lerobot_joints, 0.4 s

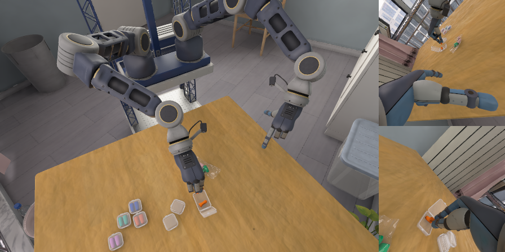R joints 44 67 67 91 56 -41 -100, 883 -188 51, 27 -3 -96, 96 -11 27, 0, tips 12 31 106, 14 42 105, 5 37 56, -8 35 50. L joints 12 55 14 61 29 54 -83, 855 98 70, 0 0 -100, -47 88 0, 74, tips 68 23 79, 24 -93 102, 4 -33 54, -9 -32 50. Torso joints 390. Camera 1100 -288 583, -61 26 -75, 46 89 -7
{"right_j1.pos": 43.8, "right_j2.pos": 67.5, "right_j3.pos": 67.4, "right_j4.pos": 90.8, "right_j5.pos": 56.5, "right_j6.pos": -41.3, "right_j7.pos": -99.8, "right_grip.pos": 0, "right_thumb_x.pos": 11.8, "right_thumb_y.pos": 31.4, "right_thumb_z.pos": 106.3, "right_index_x.pos": 14.3, "right_index_y.pos": 42.1, "right_index_z.pos": 105.1, "right_middle_x.pos": 5.4, "right_middle_y.pos": 36.6, "right_middle_z.pos": 56.0, "right_ring_x.pos": -8.3, "right_ring_y.pos": 34.9, "right_ring_z.pos": 49.8, "left_j1.pos": 12.3, "left_j2.pos": 54.7, "left_j3.pos": 13.6, "left_j4.pos": 61.1, "left_j5.pos": 28.6, "left_j6.pos": 53.6, "left_j7.pos": -82.7, "left_grip.pos": 91, "left_thumb_x.pos": 68.1, "left_thumb_y.pos": 23.2, "left_thumb_z.pos": 78.9, "left_index_x.pos": 24.4, "left_index_y.pos": -92.7, "left_index_z.pos": 102.0, "left_middle_x.pos": 4.2, "left_middle_y.pos": -33.4, "left_middle_z.pos": 54.1, "left_ring_x.pos": -8.7, "left_ring_y.pos": -32.0, "left_ring_z.pos": 49.7, "t1.pos": 390.1}

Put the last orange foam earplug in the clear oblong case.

{"right_j1.pos": 43.2, "right_j2.pos": 68.9, "right_j3.pos": 66.9, "right_j4.pos": 89.8, "right_j5.pos": 55.1, "right_j6.pos": -41.0, "right_j7.pos": -99.5, "right_grip.pos": 0, "right_thumb_x.pos": 13.1, "right_thumb_y.pos": 44.8, "right_thumb_z.pos": 102.4, "right_index_x.pos": 15.7, "right_index_y.pos": 33.7, "right_index_z.pos": 101.9, "right_middle_x.pos": 5.3, "right_middle_y.pos": 36.5, "right_middle_z.pos": 56.7, "right_ring_x.pos": -8.3, "right_ring_y.pos": 34.9, "right_ring_z.pos": 49.7, "left_j1.pos": 12.3, "left_j2.pos": 54.7, "left_j3.pos": 13.6, "left_j4.pos": 61.1, "left_j5.pos": 28.7, "left_j6.pos": 53.6, "left_j7.pos": -82.8, "left_grip.pos": 91, "left_thumb_x.pos": 68.2, "left_thumb_y.pos": 23.0, "left_thumb_z.pos": 79.1, "left_index_x.pos": 23.7, "left_index_y.pos": -92.1, "left_index_z.pos": 102.1, "left_middle_x.pos": 4.3, "left_middle_y.pos": -34.2, "left_middle_z.pos": 54.7, "left_ring_x.pos": -8.7, "left_ring_y.pos": -32.0, "left_ring_z.pos": 49.6, "t1.pos": 391.0}
